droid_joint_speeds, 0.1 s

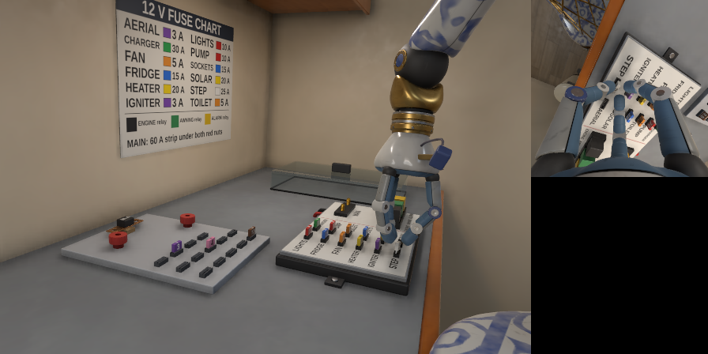R joints 32 11 2 129 10 48 -53, 338 -125 58, -4 18 -98, 97 26 1, 15, tips 0 -16 147, 14 8 146, -13 8 147. Torso joints 504. Base. Camera 145 435 254, 61 -76 -21, -77 -63 5

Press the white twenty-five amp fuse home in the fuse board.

[-0.01, 0.05, 0.01, 0.02, 0.01, -0.07, 0.00, 0.89, 0.000, 0.000, 0.000, 0.000, 0.000, 0.000, 0.000, 0.000, 0.000, 0.000, 0.000, 0.000, 0.00]
